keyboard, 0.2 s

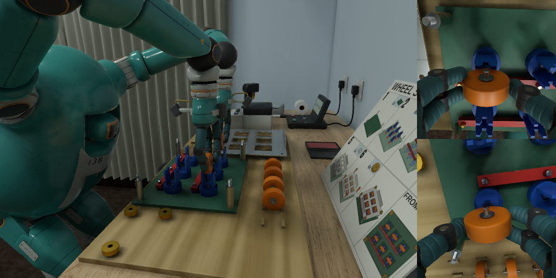R -10 227 581, 0 100 0, 29 0 96, 39, tips 0 -28 145, 12 30 147, -12 25 146. L 26 230 749, -6 100 1, -24 0 -97, 40, tips 0 29 145, 12 -27 146, -12 -29 147. Base. Camera 1083, -1 29 96, 100 4 0

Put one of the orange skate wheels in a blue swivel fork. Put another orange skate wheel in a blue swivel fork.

R> f12 x15 thumb 0 -1 1 middle 0 -1 0 L> f12 x15
